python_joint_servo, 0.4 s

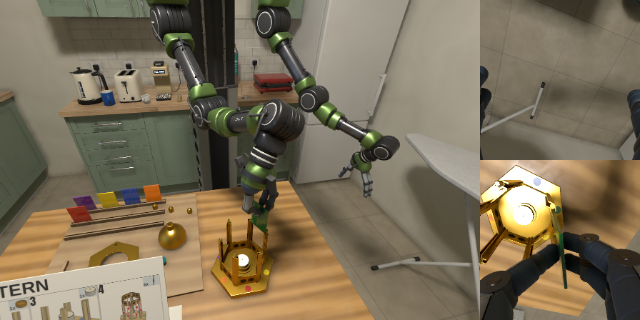R joints -7 43 69 -34 -104 -108, 708 -192 1064, -3 11 -99, -25 96 12, 0, tips 0 -7 145, 12 7 146, -12 7 146. L joints 18 37 41 -13 -116 -19, 568 400 839, 0 0 -100, -100 0 0, 126, tips 0 75 145, 12 -74 147, -12 -74 147. Torso joints 707. Base. Camera 1056 -428 1484, -75 38 -54, 45 89 1
right.servo_j([-0.116, 0.757, 1.199, -0.595, -1.815, -1.894])
right.gripper.move(0.000)
right.move_thumb(0.000, -0.007, 0.145)
right.move_index(0.012, 0.007, 0.146)
right.move_middle(-0.012, 0.007, 0.146)
left.servo_j([0.310, 0.647, 0.714, -0.221, -2.023, -0.339])
left.gripper.move(0.126)
left.move_thumb(0.000, 0.075, 0.145)
left.move_index(0.012, -0.074, 0.147)
left.move_middle(-0.012, -0.074, 0.147)
torso.move(0.707)
base.move(0.000, 0.000, 0.000)

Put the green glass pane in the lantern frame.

right.servo_j([-0.114, 0.723, 1.118, -0.582, -1.719, -1.830])
right.move_thumb(0.000, 0.008, 0.138)
right.move_index(0.012, -0.005, 0.140)
right.move_middle(-0.012, -0.005, 0.140)
